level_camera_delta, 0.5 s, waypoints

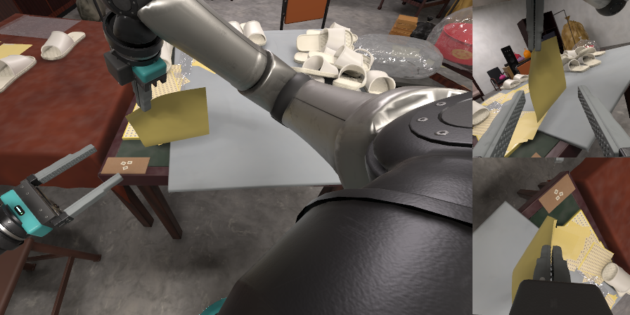R -179 273 347, -30 91 29, -66 -42 62, 1. L -253 338 246, 66 0 75, 72 28 -63, 70. Camera 531, 0 79 62, 100 0 0

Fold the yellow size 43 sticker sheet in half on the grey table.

R515502485498498498499 L504490513501500500500
